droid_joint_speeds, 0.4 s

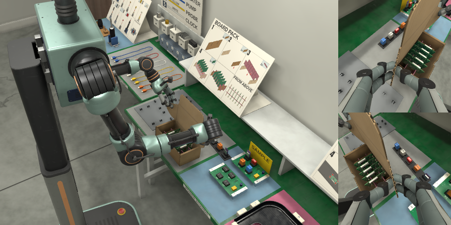R joints 9 1 82 37 -80 23, 512 -112 155, 19 57 -80, 90 -42 -9, 0, tips 0 -9 144, 12 4 146, -12 7 146. L joints -8 4 100 33 -70 43, 464 146 154, 38 -47 -80, -70 -71 9, 0, tips 0 7 144, 12 -5 146, -12 -8 146. Torso joints 909. Base. Camera -52 -1138 1341, 27 69 -67, 93 -37 0

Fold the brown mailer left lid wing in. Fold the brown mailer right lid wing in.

[-0.19, -0.07, 0.21, -0.07, 0.08, 0.97, 1.00, 0.000, 0.000, 0.000, 0.000, 0.000, 0.000, 0.000, 0.000, 0.000, -0.14, -0.14, 0.11, -0.13, 0.10, 0.91, 1.00, 0.000, 0.000, 0.000, 0.000, 0.000, 0.000, 0.000, 0.000, 0.000, 0.000, 0.000, 0.000, 0.000]
